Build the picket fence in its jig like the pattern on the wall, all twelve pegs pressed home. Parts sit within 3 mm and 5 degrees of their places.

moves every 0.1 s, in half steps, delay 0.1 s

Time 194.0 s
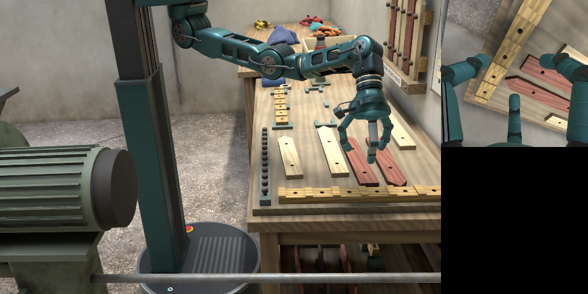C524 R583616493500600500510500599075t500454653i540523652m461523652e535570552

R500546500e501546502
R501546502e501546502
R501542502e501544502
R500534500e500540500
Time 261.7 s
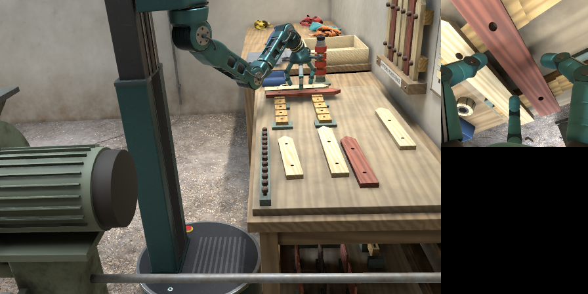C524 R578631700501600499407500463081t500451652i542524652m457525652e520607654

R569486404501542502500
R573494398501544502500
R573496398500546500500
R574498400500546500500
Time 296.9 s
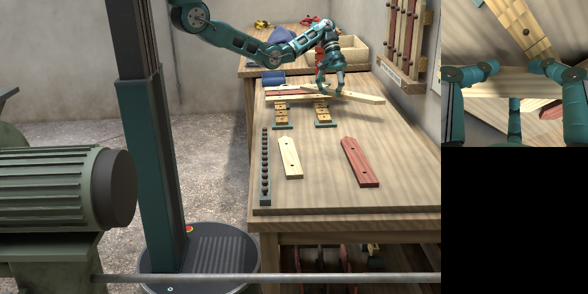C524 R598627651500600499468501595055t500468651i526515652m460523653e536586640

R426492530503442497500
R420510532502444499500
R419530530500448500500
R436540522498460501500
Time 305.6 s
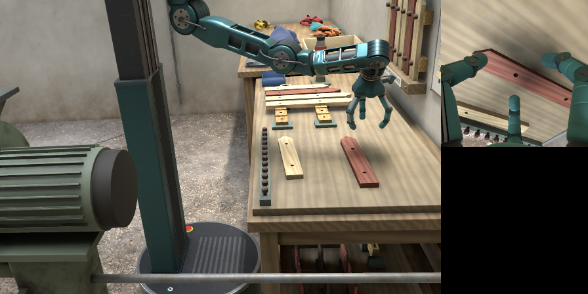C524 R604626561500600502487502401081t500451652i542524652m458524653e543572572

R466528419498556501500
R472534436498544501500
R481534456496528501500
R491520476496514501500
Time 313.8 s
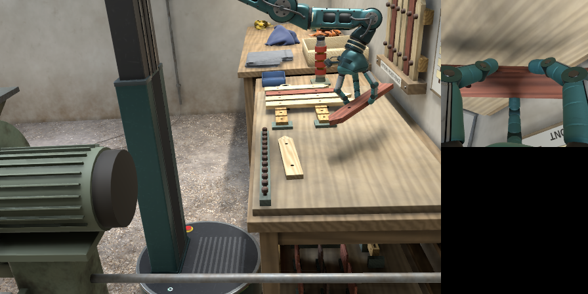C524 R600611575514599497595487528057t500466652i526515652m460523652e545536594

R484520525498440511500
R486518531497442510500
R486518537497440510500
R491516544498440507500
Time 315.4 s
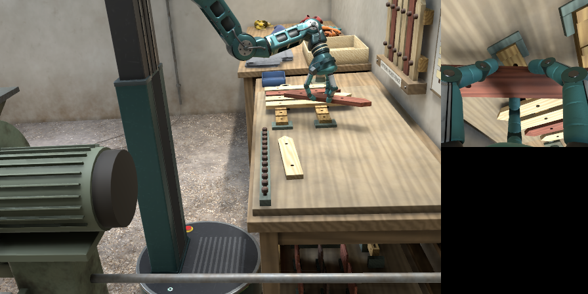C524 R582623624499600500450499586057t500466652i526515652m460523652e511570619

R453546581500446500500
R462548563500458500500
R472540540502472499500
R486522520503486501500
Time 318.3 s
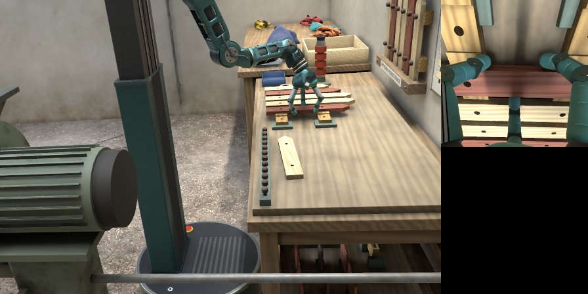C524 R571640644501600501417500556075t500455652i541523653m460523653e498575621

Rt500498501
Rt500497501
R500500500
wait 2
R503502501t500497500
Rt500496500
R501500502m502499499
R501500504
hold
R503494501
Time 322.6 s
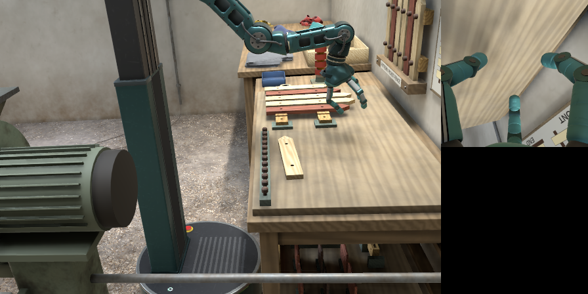C524 R603620591546589493587454481081t500451653i542524653m458524653e526560600

R481506518520554508500
R475508513521554509500
R468510512519554512500
R464512507520554514500
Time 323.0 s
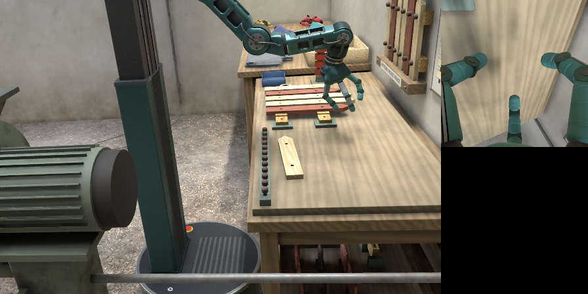C524 R599621595537592488572463441081t500451653i542524653m458524653e525561600

R458514501520552518500
R452514490520552518500
R446514480520552518500
R441514468517554517500
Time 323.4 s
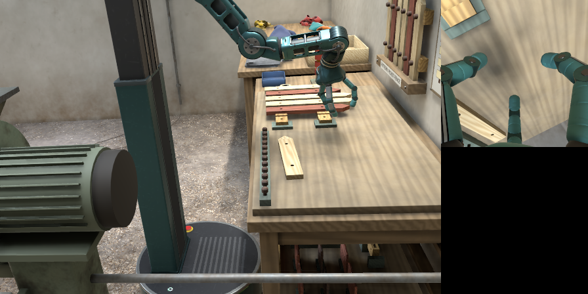C524 R590624595521597490546481413081t500451653i542524653m458524653e521564598

R435512458517554517500
R430510443514554516500
R424504428511556513500
R419500415508556510500
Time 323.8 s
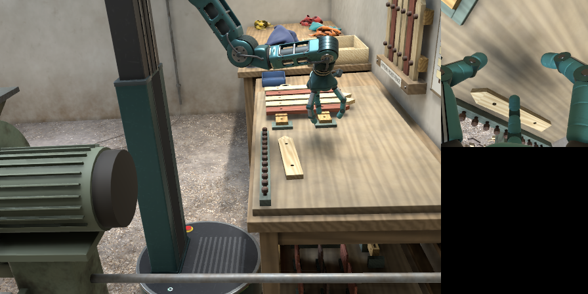C524 R575627586506600497509497400081t500451653i542524653m458524653e511569593

R416498407505554509500
R416506407502550506500
R419520415499548503500
R430530432498540501500
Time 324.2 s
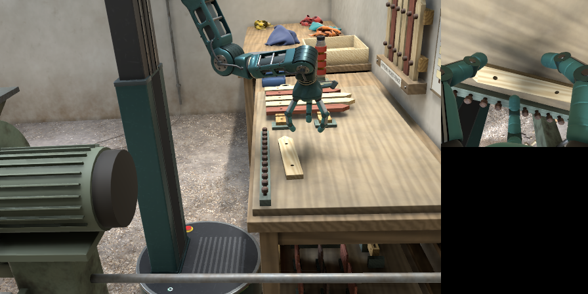C524 R558627567500600501469501405081t500451653i542524653m458524653e499573588

R450534457498528501500
R470528477498516501500
R488514492498508501500
hold
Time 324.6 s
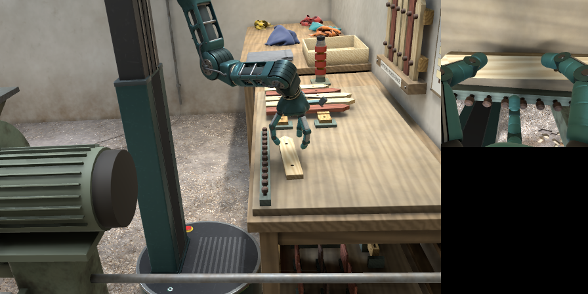C524 R546633556500600501448501415081t500451653i542524653m458524653e491576588

hold
hold
hold
R500520500
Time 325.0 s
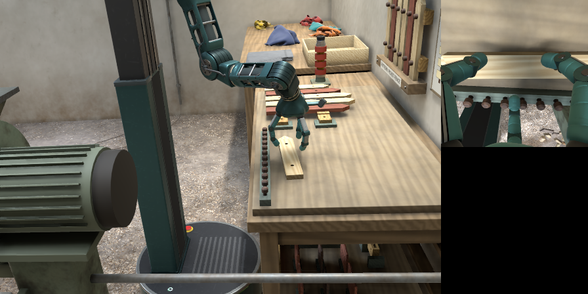C524 R546634556500600501447500415081t500451653i542524653m458524653e490576588

R500538500498498501500
R500542500
R500536500
R500530500
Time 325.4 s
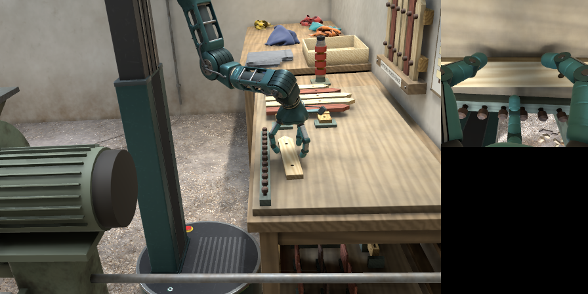C524 R546641556499600500448500415081t500451653i542524653m458524653e491576588

R500522500
R500512500
hold
hold
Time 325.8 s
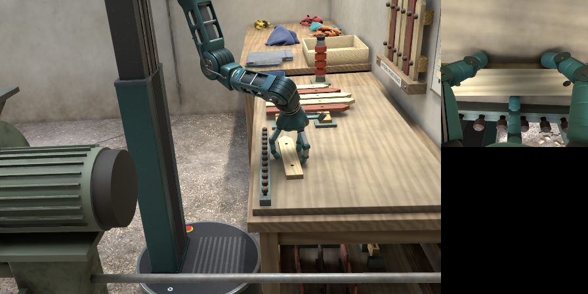C524 R546645556499600500448500415081t500451653i542524653m458524653e491575587

Rt500503500i498499500m502499500
Rt500509500i493496500m507496500
Rt500512500i490494500m510494500
Rt500512500i489494500m511494500
Rt500513500i497498500m500500499
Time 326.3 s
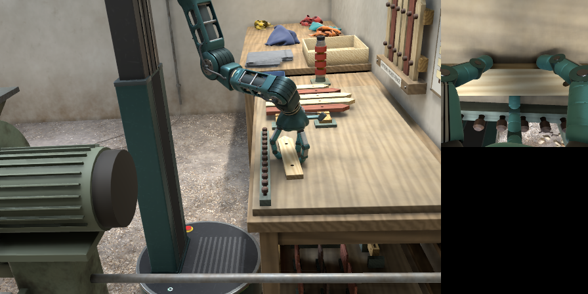C524 R546645556500600500448500415066t500459653i536521653m463522653e491575587

Rt500502499i497499499m506497498
Rt500503498i493497498m513493497
Rt500504497i489495496m519489495
Ri490496497m517490496
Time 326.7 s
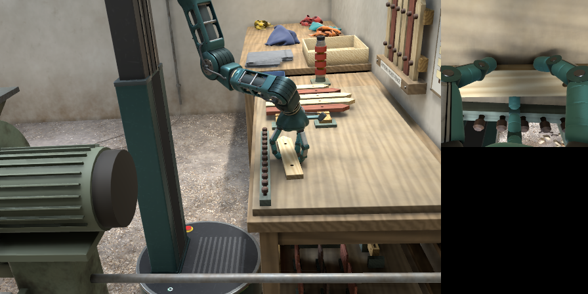C524 R546645556499600500448500415062t500464652i533519652m462522653e491575587

Ri491496498m514492497
Ri492497498
Ri492498498
Ri492498498
R500494500i491499498m515492496
R500466500i491499498
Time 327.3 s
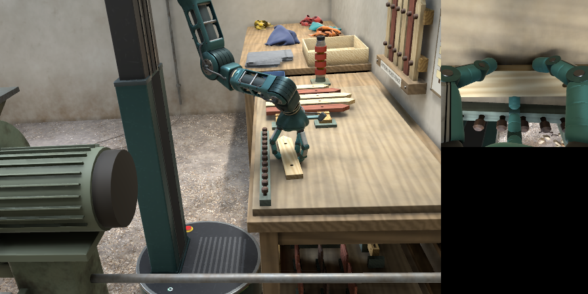C524 R546645556499600500448500415060t500464652i531518652m462522653e491575587

R505436502499496498500i491499498
R536424510499482498500i491500498
R570430521500464500500i491500498
R593450525500450500500i492501498
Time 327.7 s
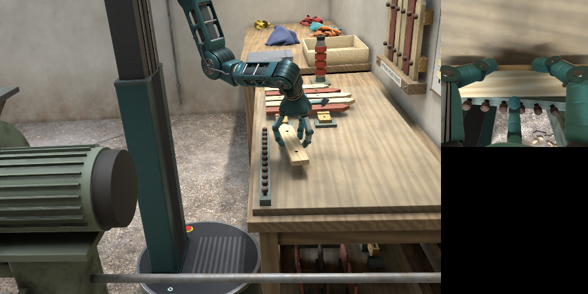C524 R551632558501600499456500410059t500465651i530517651m462522653e492575587

R597472526499444503500t500505499i494496498
R588488525499442503500
R577496525500442500500
R562498528502442499500
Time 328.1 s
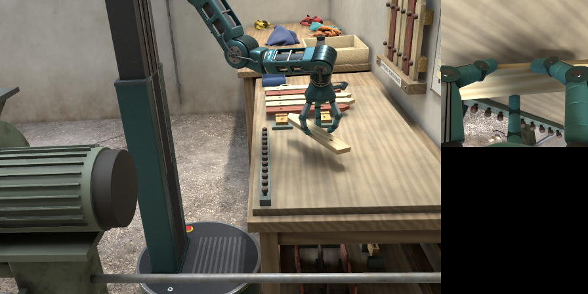C524 R570627563500600498496498400058t500465651i529517651m462522653e511566582

R552498530500442500500
R541496530499442498500
R535494530497442497500
R527494526497442497500
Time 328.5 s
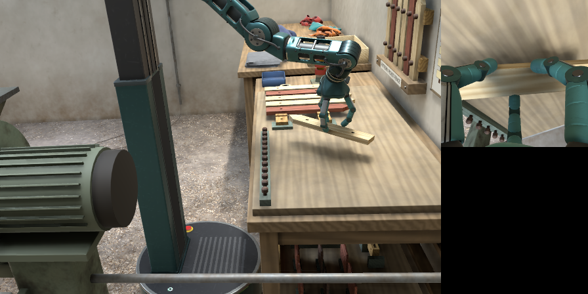C524 R581627570501600498539498408058t500465652i529517651m462522653e527554581

R522494524497442497500
R516492520497442497500
R510494515497442499500
R509496512497442499500
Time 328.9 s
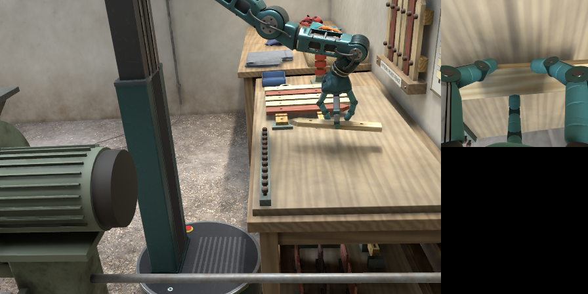C524 R585625574505600497575495434058t500465652i529517651m462522653e536546584

R506496511496442500500
R503498507496442500500
R502498506498442501500
R500500506499442503500
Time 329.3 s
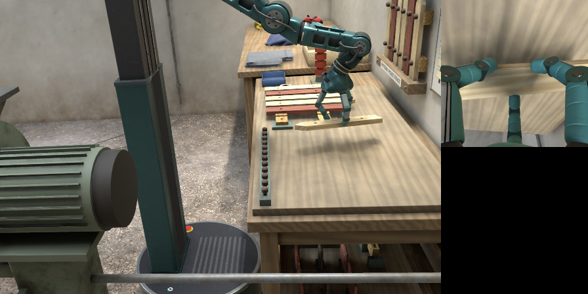C524 R586625576506600497596493471058t500465652i529517651m462522653e540543588

R500500506499442503500
R498502507499442503500
R497502510497442503500
R494504513497440503500
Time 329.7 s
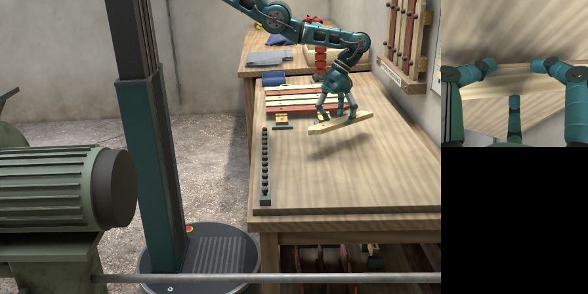C524 R586625577505600499599495515058t500465652i529517651m462522653e540544593

R493502515499442503500
R490502519499442503500
R489502521499442503500
R484500525499442503500
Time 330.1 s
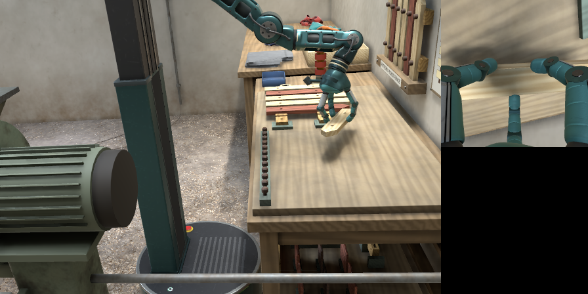C524 R584626581503600500583498556058t500465652i529517651m462522653e534552598

R479498529499442503500
R475498535499442503500i495497499m514491497
R472498538499440503500
R470498541501442502500
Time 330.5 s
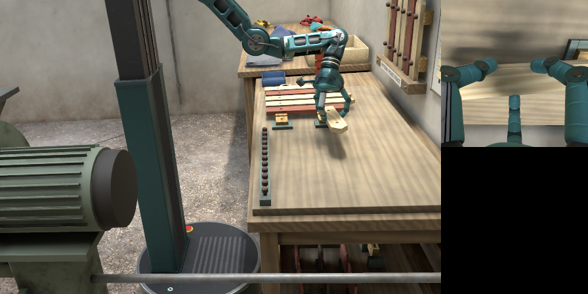C524 R580626588501600500551500586058t500465652i529517651m462522653e524562605

R471498543500442500500m514491497
R474498546500442500500m514490497
R475498548500442500500m514490497
R478498551500442500500m514490497
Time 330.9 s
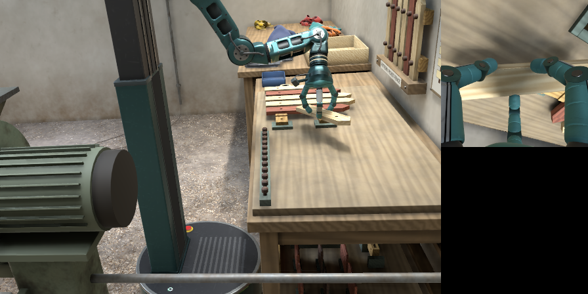C524 R574625597501600500510500600058t500465652i529517651m462522653e511571609

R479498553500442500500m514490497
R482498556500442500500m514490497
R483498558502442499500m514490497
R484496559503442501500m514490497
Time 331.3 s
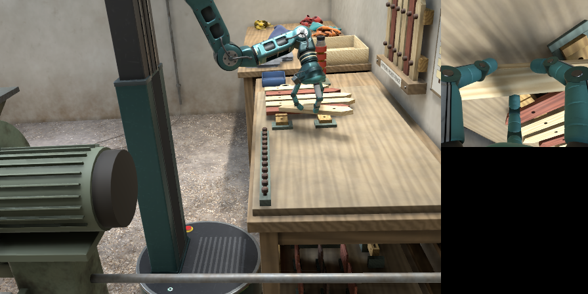C524 R569625609500600500466500594058t500465652i529517651m462522653e500575612

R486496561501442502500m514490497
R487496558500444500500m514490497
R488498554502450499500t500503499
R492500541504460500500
